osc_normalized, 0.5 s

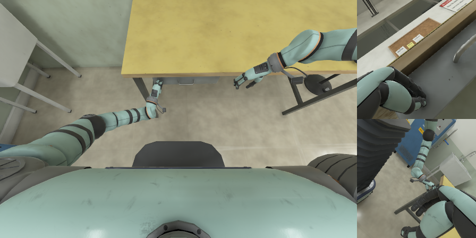R 420 -276 882, 0 0 -100, 0 100 0, 31, tips 13 17 104, 17 61 105, 3 61 105. L 563 101 703, 86 -24 -45, -44 12 -89, 0, tips 13 -35 104, 18 -44 105, 4 -39 104. Base. Head 0 63. Camera 126 -1 1321, 32 0 -95, 0 -100 0

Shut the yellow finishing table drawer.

[-0.053, -0.013, 0.031, 0.000, 0.000, 0.000, -0.96, -0.003, -0.163, -0.003, 0.000, 0.156, -0.002, 0.000, 0.158, 0.001, -0.267, 0.034, 0.012, 0.014, 0.045, 0.004, -1.00, -0.004, 0.314, 0.001, 0.000, -0.287, 0.003, -0.003, -0.285, 0.011, 0.000, 0.000, 0.000, 0.000, 0.000]
